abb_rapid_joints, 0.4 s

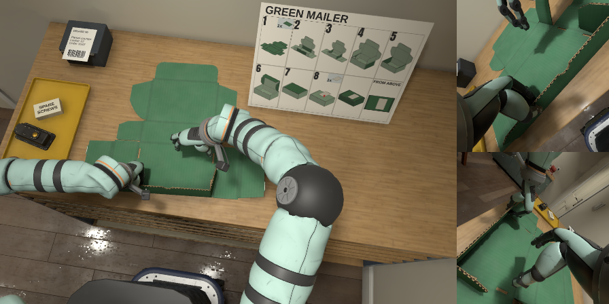R joints 117 41 -133 88 -5 34 85, 514 -70 109, -1 -1 -100, 11 99 -1, 71, tips 13 -3 105, 17 80 107, 3 83 105. L joints 67 41 -67 114 88 -110 120, 414 65 47, -33 0 -94, -94 -1 33, 0, tips 13 -32 103, 17 -42 103, 4 -43 103. Torso joints 260. Base. Camera 214 -200 950, 34 5 -94, 14 -99 0
T_ROB_R: MoveAbsJ [117.4,41.2,-133.0,87.9,-5.4,33.7,85.4], vmax, fine, tool0;
T_ROB_R: g_MoveTo 71.5;
T_ROB_R: Set_thumb [12.9,-2.5,104.6];
T_ROB_R: Set_index [17.4,80.0,106.5];
T_ROB_R: Set_middle [3.4,83.1,105.3];
T_ROB_L: MoveAbsJ [66.5,40.6,-67.2,114.2,88.1,-110.1,119.5], vmax, fine, tool0;
T_ROB_L: g_MoveTo 0.0;
T_ROB_L: Set_thumb [13.3,-31.8,102.5];
T_ROB_L: Set_index [17.5,-41.8,103.3];
T_ROB_L: Set_middle [4.2,-42.5,103.3];
Set_torso [259.5];
Set_base [0.0,0.0,0.0];

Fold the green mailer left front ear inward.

T_ROB_R: MoveAbsJ [106.7,33.3,-129.8,79.3,-7.2,33.0,80.1], vmax, fine, tool0;
T_ROB_R: g_MoveTo 58.0;
T_ROB_R: Set_thumb [13.0,4.5,104.4];
T_ROB_R: Set_index [17.5,75.6,105.1];
T_ROB_R: Set_middle [3.4,76.2,105.3];
T_ROB_L: MoveAbsJ [66.4,40.5,-67.1,114.0,88.2,-109.9,119.2], vmax, fine, tool0;
T_ROB_L: Set_thumb [16.3,-62.8,84.5];
T_ROB_L: Set_index [15.4,-20.7,90.2];
T_ROB_L: Set_middle [4.2,-36.6,100.6];
